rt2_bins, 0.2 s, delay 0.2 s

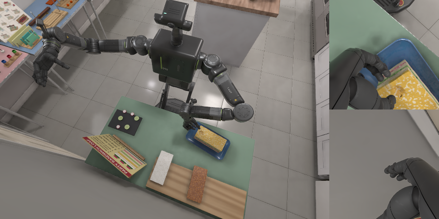R 478 -381 1473, 43 88 -17, 90 -43 5, 96, tips 15 -12 123, 21 106 124, 4 106 125, -13 107 122, -28 104 102. L 295 273 955, 16 81 -57, 11 55 82, 32, tips 14 -23 124, 24 -70 125, 6 -71 125, -10 -41 66, -22 -39 60. Base. Camera 684 214 1993, -38 -17 -91, -37 93 -2

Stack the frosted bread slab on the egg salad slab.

0 127 129 128 128 128 128 0 128 128 128 128 128 128 128 128 128 128 128 128 128 128 128 128 129 139 121 130 128 168 128 128 128 128 128 128 128 128 128 128 128 128 128 128 128 128 128 128
